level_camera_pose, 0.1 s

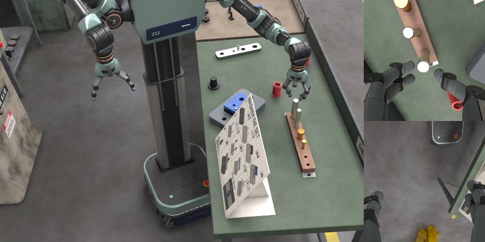R -326 998 1193, 0 100 0, 93 0 36, 126, tips 0 -75 146, 12 74 147, -12 74 147. L 415 1269 1421, 5 100 -3, -92 6 39, 29, tips 0 23 145, 12 -23 146, -12 -22 146. Base. Camera 2358, -5 70 71, 100 7 0
R419750548500600500593500536126t500500500i500500500m500500500 L604817605505600497408506539029t500500500i500500500m500500500 B500500500

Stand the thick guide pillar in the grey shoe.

R418750548500600500593500536126 L605818605506600497408507538032t500502500i500498500m500499500
